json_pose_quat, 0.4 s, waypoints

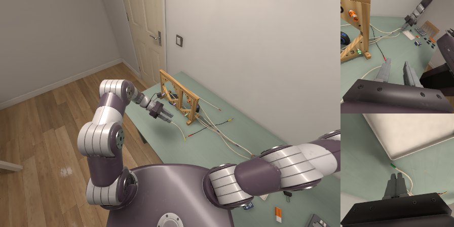R 235 -519 55, 37 20 -91, -49 87 0, 5. L 428 -1 208, -31 -82 -48, -94 21 26, 36. Base. Head 0 54. Camera 16 -2 825, 59 0 -81, 0 -100 0
{"right": {"position": [0.235, -0.519, 0.055], "rotation": [0.208, -0.246, 0.945, 0.052], "gripper": 0.005}, "left": {"position": [0.428, -0.001, 0.208], "rotation": [0.458, 0.587, -0.628, 0.225], "gripper": 0.036}, "base": [0.000, 0.000, 0.000], "head": [-0.001, 0.943]}

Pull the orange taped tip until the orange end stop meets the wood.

{"right": {"position": [0.241, -0.511, 0.047], "rotation": [0.211, -0.246, 0.945, 0.049], "gripper": 0.036}}
